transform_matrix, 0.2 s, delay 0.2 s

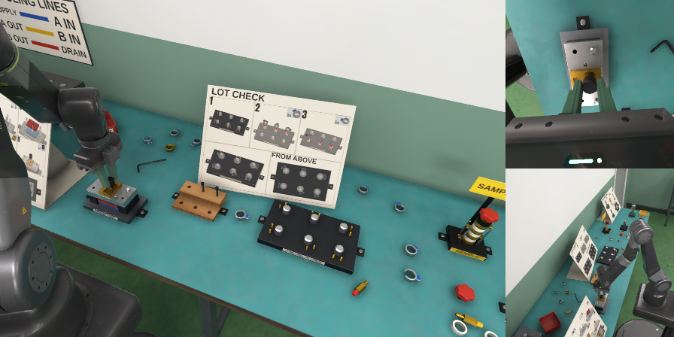R 399 126 99, 0 0 -100, 100 1 0, 21. Base. Camera -40 -415 716, 70 23 -68, 36 -93 5
matrix: -0.010 1.000 -0.002 0.399 1.000 0.010 -0.001 0.126 -0.001 -0.002 -1.000 0.099; gripper: 0.021
base: 0.000 0.000 0.000

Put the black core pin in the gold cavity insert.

matrix: -0.010 1.000 0.000 0.399 1.000 0.010 0.001 0.126 0.001 0.000 -1.000 0.092; gripper: 0.000
